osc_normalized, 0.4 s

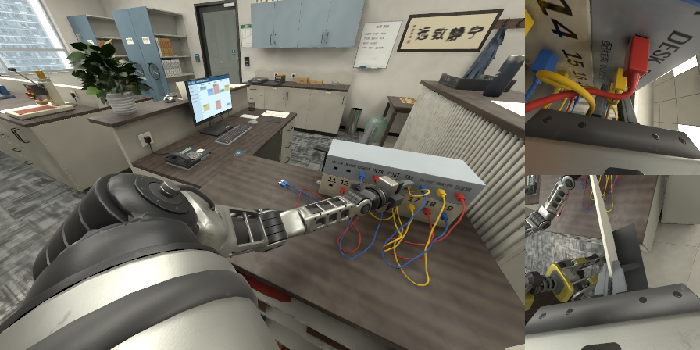R 453 -324 328, 4 58 -82, 77 -54 -35, 4. L 734 169 141, 97 -25 2, -1 2 100, 18. Base. Head 55 35. Camera 91 72 502, 47 67 -57, 82 -57 0

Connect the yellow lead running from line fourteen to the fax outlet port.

[0.000, 0.000, 0.000, 0.000, 0.000, 0.000, 1.00, -0.005, 0.001, 0.003, 0.000, 0.000, 0.000, 1.00, 0.000, 0.000, 0.000, 0.000, 0.000]
